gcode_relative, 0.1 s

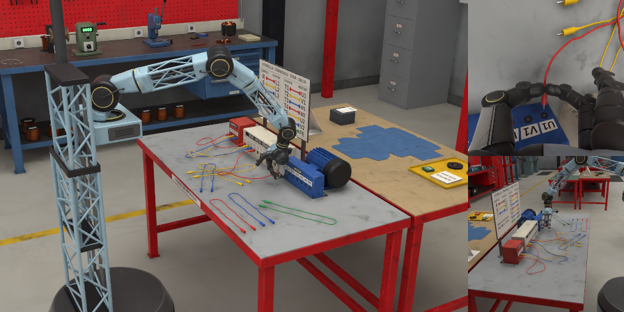R 801 -182 48, -4 34 -94, 1 94 33, 0, tips 0 -14 157, 30 95 177, 0 7 160, -30 95 176. Camera -655 -2411 1222, 45 81 -38, 87 -49 0

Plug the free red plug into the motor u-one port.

G91 G1 X2.3 Y0.1 Z0.0
